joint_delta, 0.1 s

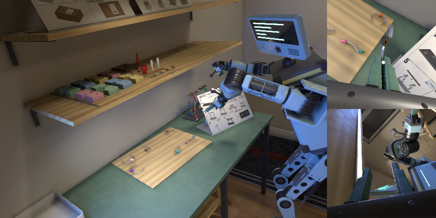R joints 86 63 -54 68 -9 88 38, 523 -361 387, 2 99 11, -53 10 -84, 36. L joints 135 -1 -122 100 52 -61 115, 556 -64 208, 74 -11 -66, -11 -99 5, 4. Torso joints 442. Base. Camera 315 1460 916, 31 -86 -40, -95 -29 -12

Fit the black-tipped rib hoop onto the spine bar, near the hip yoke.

R498499499499500501499500 L519491482521431517500496 T501 B500500500
